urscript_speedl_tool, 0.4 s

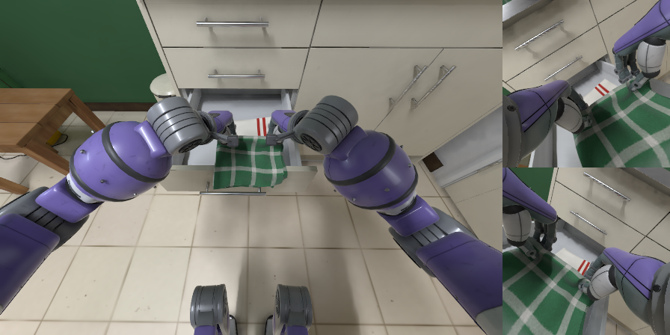R 63 365 322, -14 98 11, -13 -13 98, 0, tips 21 45 122, 20 60 126, 4 55 124, -13 53 122. L -59 365 320, 13 98 12, -14 13 -98, 0, tips 16 -44 122, 21 -59 125, 4 -58 125, -13 -54 122. Base. Head 0 57. Camera 983, 0 84 54, 100 0 0

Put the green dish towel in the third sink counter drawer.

speedl(in_tool([-0.004, 0.013, 0.015, 0.00, 0.00, 0.00]), a=5) # right
rq_move(255) # right
set_thumb([0.000, 0.000, 0.000]) # right
set_index([0.000, 0.000, 0.000]) # right
set_middle([0.000, 0.000, 0.000]) # right
set_ring([0.000, 0.000, 0.000]) # right
speedl(in_tool([-0.004, -0.015, 0.014, 0.00, 0.00, 0.00]), a=5) # left
rq_move(255) # left
set_thumb([0.000, 0.000, 0.000]) # left
set_index([0.000, 0.000, 0.000]) # left
set_middle([0.000, 0.000, 0.000]) # left
set_ring([0.000, 0.000, 0.000]) # left
set_base([0.000, 0.000, 0.000])
set_head([0.00, 0.00])
